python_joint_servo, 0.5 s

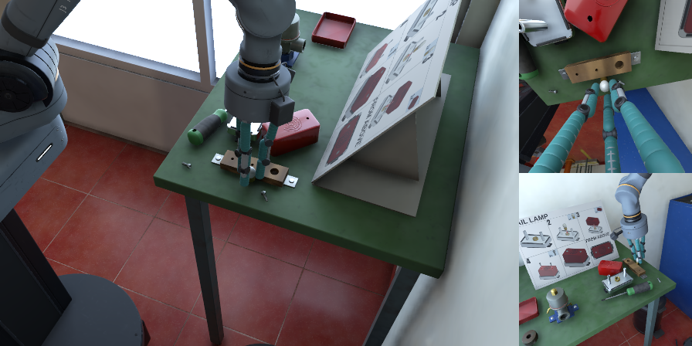R joints -56 25 32 110 -26 52 87, 449 252 41, -1 -19 -98, 87 48 -10, 24. Torso joints 743. Camera 660 -263 706, -22 60 -77, 93 36 1
arm.servo_j([-0.969, 0.440, 0.562, 1.925, -0.459, 0.901, 1.515])
arm.gripper.move(0.024)
torso.move(0.743)

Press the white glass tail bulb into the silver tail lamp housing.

arm.servo_j([-0.903, 0.466, 0.437, 2.051, -0.199, 0.769, 1.246])
arm.gripper.move(0.022)
